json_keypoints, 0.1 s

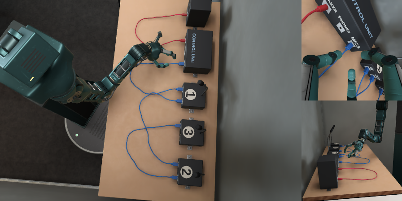R 310 430 106, 71 29 -64, 62 -68 38, 49, tips 0 -33 152, 28 16 152, -28 16 152. Base. Camera 483 -72 1487, -10 18 -98, 87 49 0
{"arm": {"points": [224.6, 395.9, 182.8, 288.4, 454.0, 92.6, 331.1, 407.0, 118.6], "thumb": [0.0, -33.4, 152.0], "index": [27.5, 15.9, 152.0], "middle": [-28.2, 16.3, 152.4]}, "base": [0.0, 0.0, 0.000]}

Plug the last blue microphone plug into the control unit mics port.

{"arm": {"points": [209.2, 388.8, 214.2, 262.1, 442.1, 114.4, 308.1, 396.0, 138.3], "thumb": [0.0, -34.3, 151.7], "index": [28.1, 15.7, 152.1], "middle": [-28.6, 16.3, 152.5]}}
